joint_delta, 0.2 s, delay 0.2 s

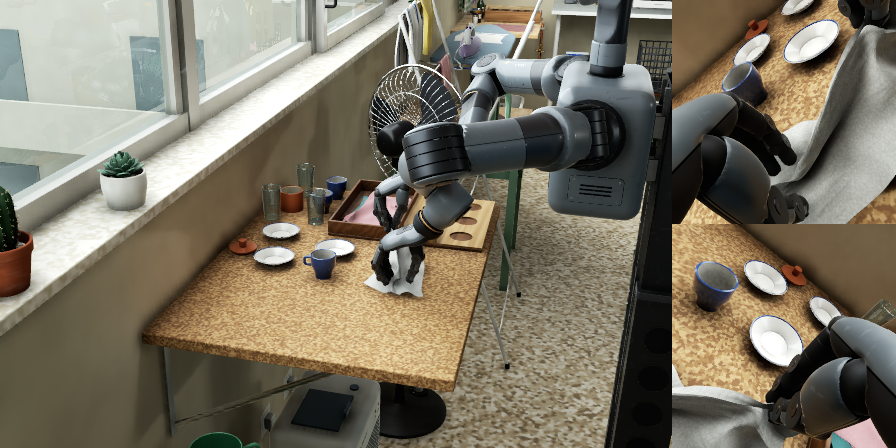R joints 67 59 -92 133 26 -71 102, 468 -40 78, -1 7 -100, 100 6 -1, 0, tips 16 41 124, 24 52 125, 6 52 125, -13 48 121. L joints 77 67 -98 132 -148 63 -79, 415 102 28, 1 -6 -100, -100 5 -1, 28, tips 17 -24 123, 26 -69 124, 6 -70 124, -14 -67 121. Torso joints 737. Base. Camera 91 1618 794, 27 -88 -39, -96 -29 0

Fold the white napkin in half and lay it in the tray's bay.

Rt506534482i498479490m500489494r500501500 L515514508511524501489504t500503500i500497500m500499500r499496500 B500500500
